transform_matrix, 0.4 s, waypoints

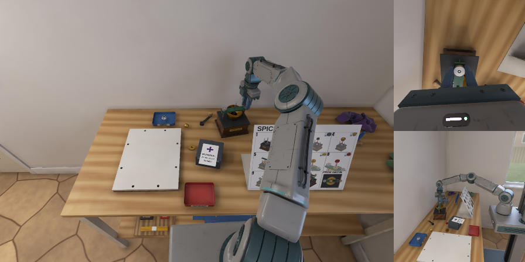R 732 -145 157, 0 0 -100, -95 -31 0, 25. Base. Head -3 49. Camera 2 146 800, 66 -3 -75, -5 -100 0
matrix: 0.309 -0.951 0.001 0.732 -0.951 -0.309 -0.003 -0.145 0.003 0.000 -1.000 0.157; gripper: 0.025
base: 0.000 0.000 0.000
head: -0.051 0.849

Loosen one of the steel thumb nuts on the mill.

matrix: 0.438 -0.899 0.001 0.733 -0.899 -0.438 0.006 -0.144 -0.005 -0.004 -1.000 0.159; gripper: 0.037
